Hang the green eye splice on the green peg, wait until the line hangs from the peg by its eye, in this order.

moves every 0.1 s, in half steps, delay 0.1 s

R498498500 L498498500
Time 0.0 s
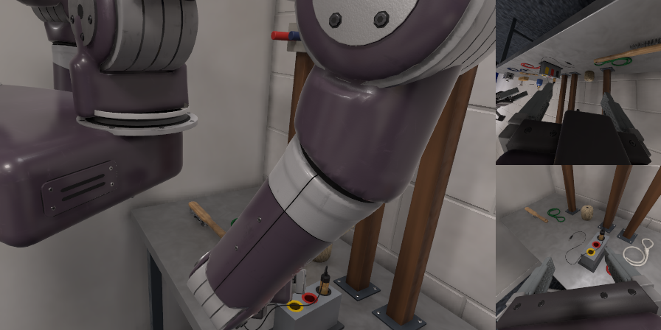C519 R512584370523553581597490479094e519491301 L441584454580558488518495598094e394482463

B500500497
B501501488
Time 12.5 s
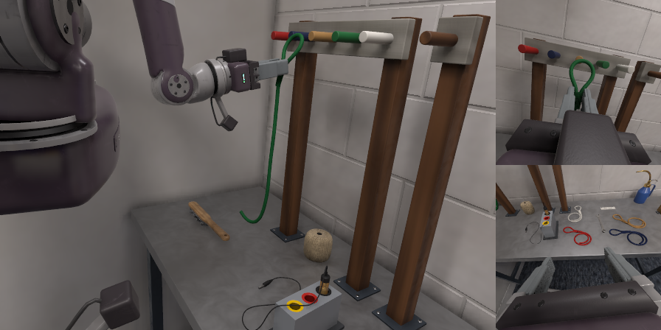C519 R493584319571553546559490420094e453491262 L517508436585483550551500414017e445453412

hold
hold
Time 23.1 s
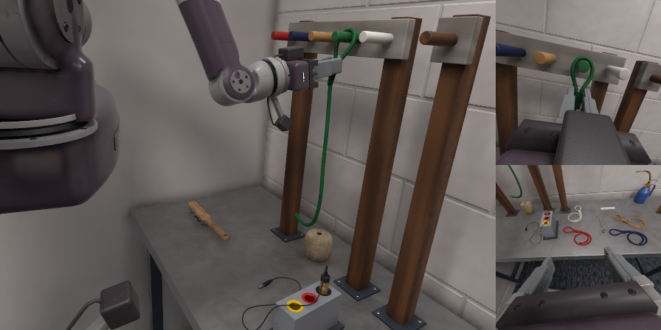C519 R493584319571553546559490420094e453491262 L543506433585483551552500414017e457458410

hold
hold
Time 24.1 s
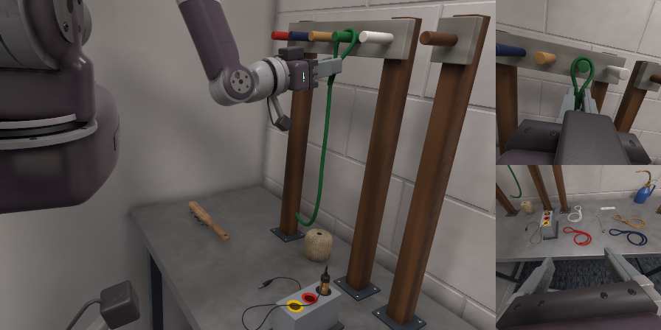C519 R493584319571553546559490420094e453491262 L543506433585483551552500414017e457458410

hold
hold
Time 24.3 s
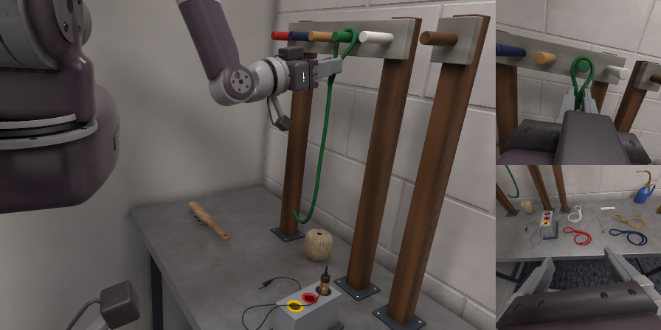C519 R493584319571553546559490420094e453491262 L543506433585483551552500414017e457458410

hold
hold
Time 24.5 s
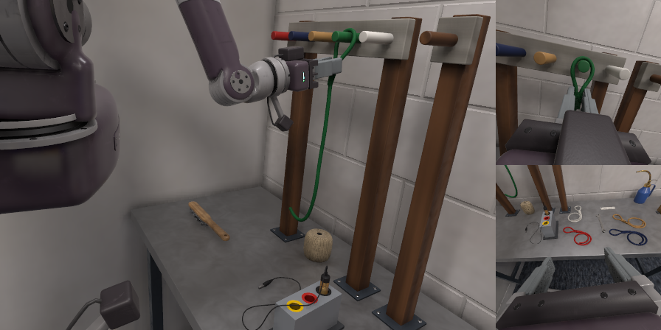C519 R493584319571553546559490420094e453491262 L543506433585483551552500414017e457458410

hold
hold
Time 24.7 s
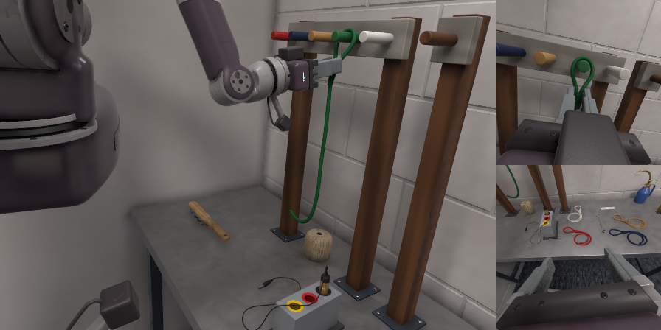C519 R493584319571553546559490420094e453491262 L543506433585483551552500414017e457458410

L498500502500500500540
L498500502500500500540
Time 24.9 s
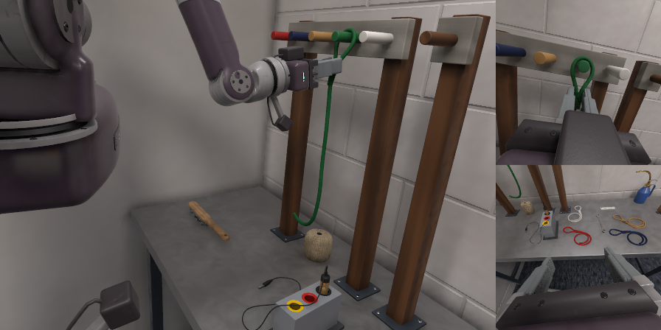C519 R493584319571553546559490420094e453491262 L543506433585483551552500414032e457458410

L498500502500500500530
hold
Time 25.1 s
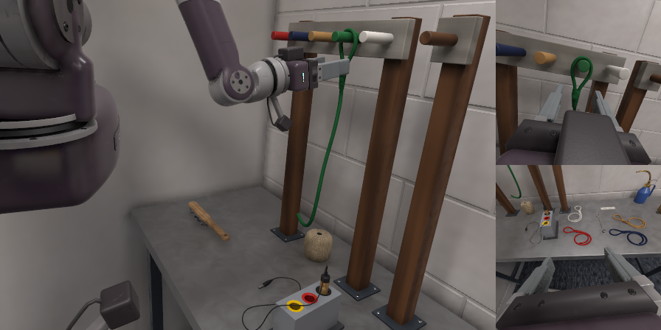C519 R493584319571553546559490420094e453491262 L543506433585483551552500414062e457458410

L498498502500500500505
L483500494
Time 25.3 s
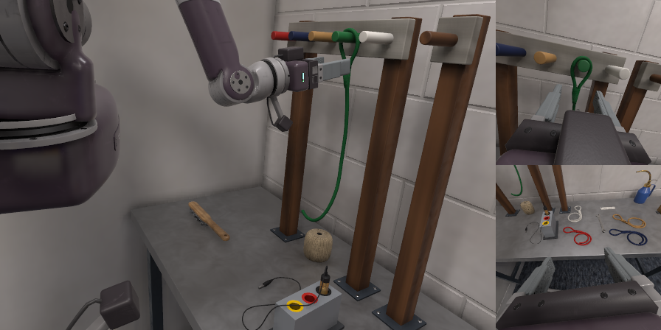C519 R493584319571553546559490420094e453491262 L543506433585483551552500414067e457458410

L464502481500500500508
L445504469
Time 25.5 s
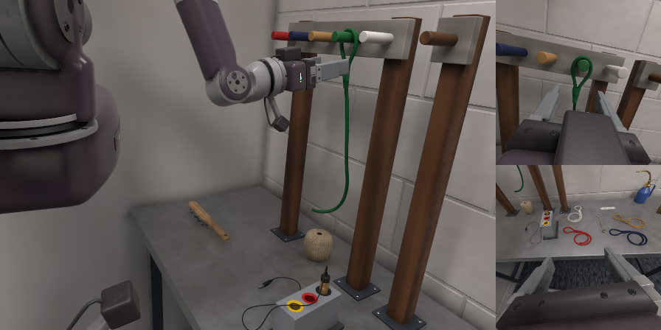C519 R493584319571553546559490420094e453491262 L539506431585484551551501414075e455457409

L432508461500500498507
L429516459
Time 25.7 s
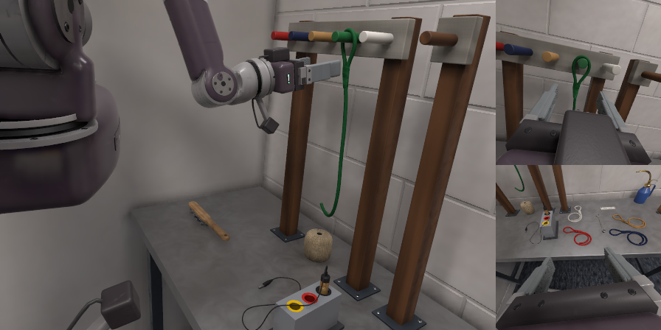C519 R493584319571553546559490420094e453491262 L532507427585483550551500414082e452456406

L432522461500500500504
L443522469
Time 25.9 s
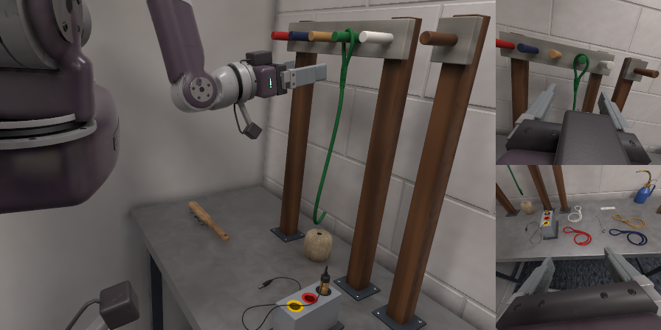C519 R493584319571553546559490420094e453491262 L525509422585484550551501414086e450456403

L459518477
L477512487
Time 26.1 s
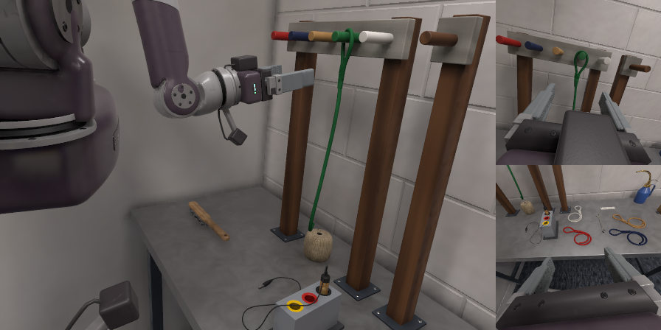C519 R493584319571553546559490420094e453491262 L520511420585484550551501414086e448457401

L492504497
hold
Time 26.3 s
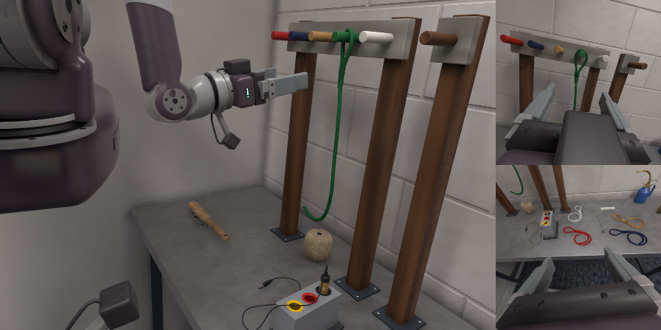C519 R493584319571553546559490420094e453491262 L519512419585483550551501414086e448458400

hold
hold
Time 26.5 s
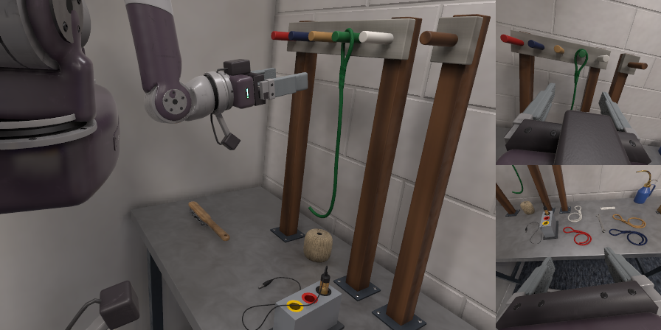C519 R493584319571553546559490420094e453491262 L519512419585483550551501414086e448458400

hold
hold
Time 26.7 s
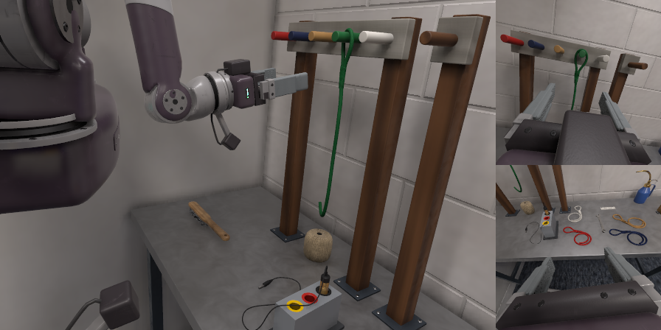C519 R493584319571553546559490420094e453491262 L519512419585483550551501414086e448458400

hold
hold
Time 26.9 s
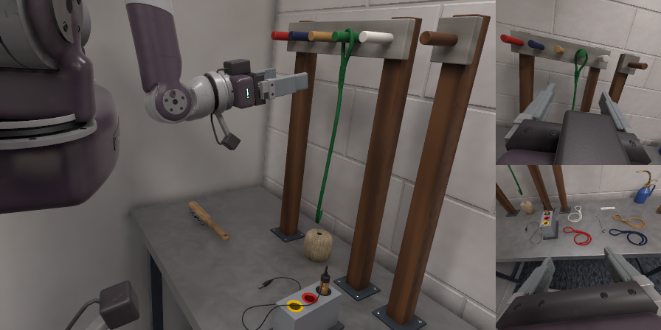C519 R493584319571553546559490420094e453491262 L519512419585483550551501414086e448458400

hold
hold
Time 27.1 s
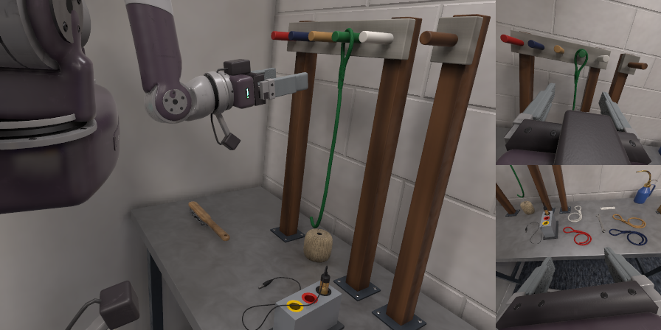C519 R493584319571553546559490420094e453491262 L519512419585483550551501414086e448458400

hold
hold
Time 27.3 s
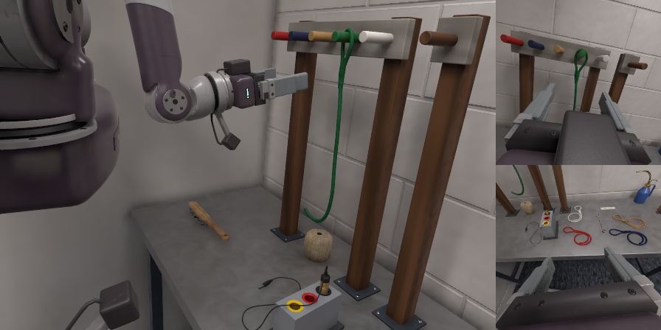C519 R493584319571553546559490420094e453491262 L519512419585483550551501414086e448458400

hold
hold
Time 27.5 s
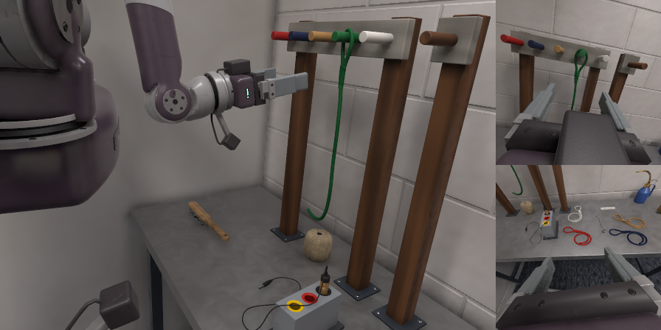C519 R493584319571553546559490420094e453491262 L519512419585483550551501414086e448458400

hold
hold
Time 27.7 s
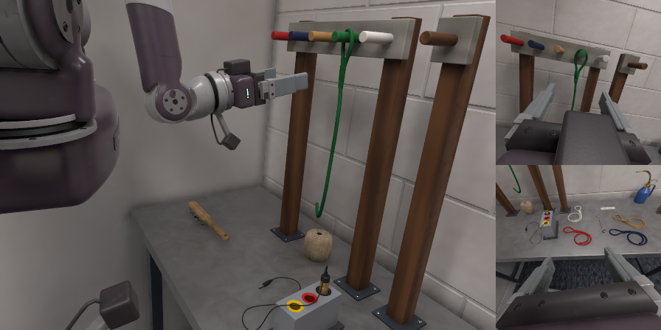C519 R493584319571553546559490420094e453491262 L519512419585483550551501414086e448458400

hold
hold
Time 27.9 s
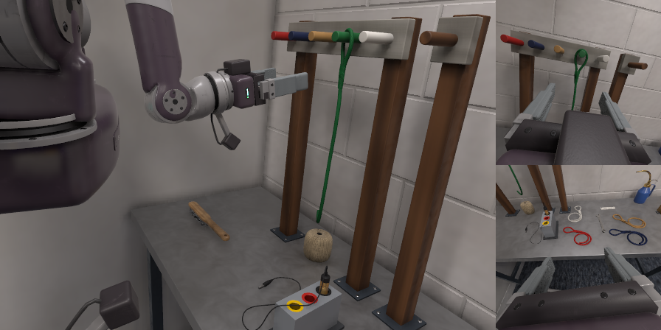C519 R493584319571553546559490420094e453491262 L519512419585483550551501414086e448458400

hold
hold
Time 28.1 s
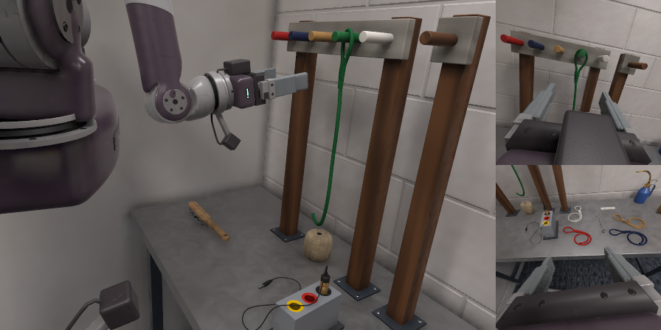C519 R493584319571553546559490420094e453491262 L519512419585483550551501414086e448458400

hold
hold
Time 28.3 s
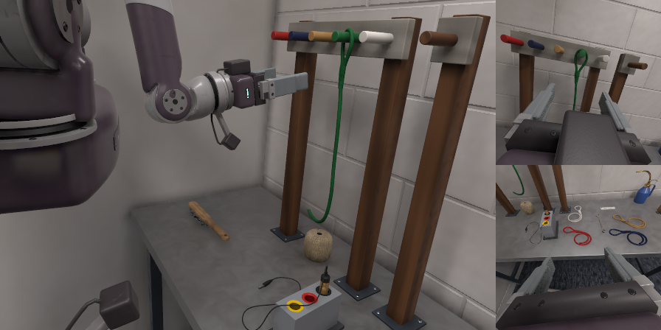C519 R493584319571553546559490420094e453491262 L519512419585483550551501414086e448458400

hold
hold
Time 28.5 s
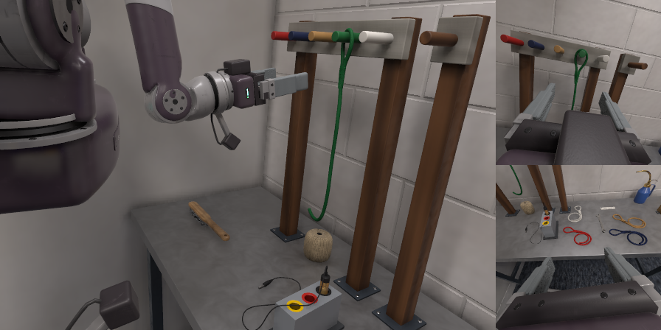C519 R493584319571553546559490420094e453491262 L519512419585483550551501414086e448458400

hold
hold
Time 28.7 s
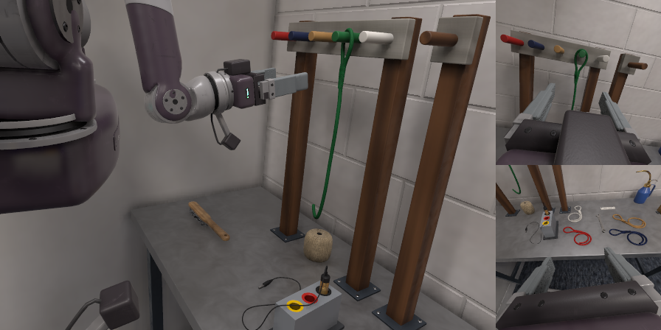C519 R493584319571553546559490420094e453491262 L519512419585483550551501414086e448458400

hold
hold
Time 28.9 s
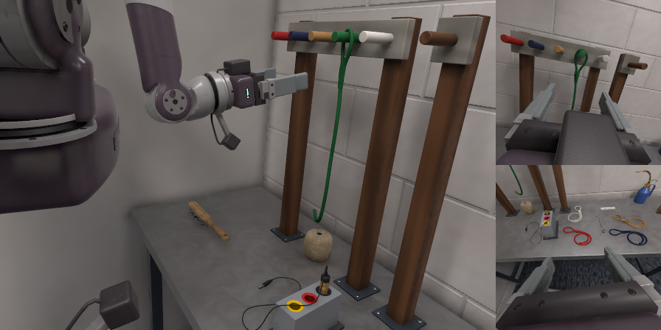C519 R493584319571553546559490420094e453491262 L519512419585483550551501414086e448458400

hold
hold
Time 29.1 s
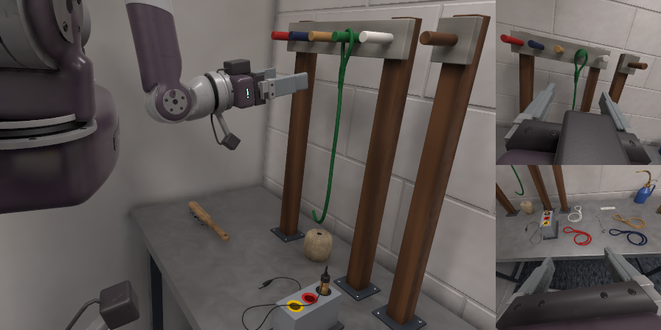C519 R493584319571553546559490420094e453491262 L519512419585483550551501414086e448458400

hold
hold
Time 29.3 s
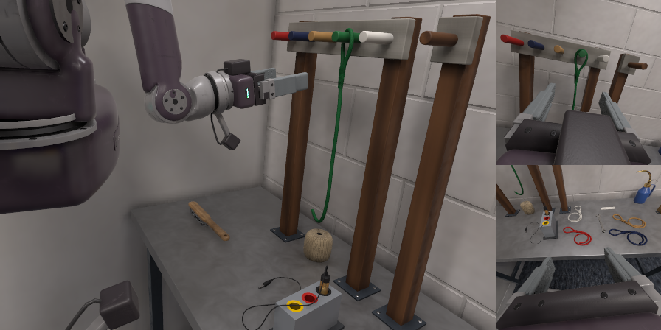C519 R493584319571553546559490420094e453491262 L519512419585483550551501414086e448458400

hold
hold
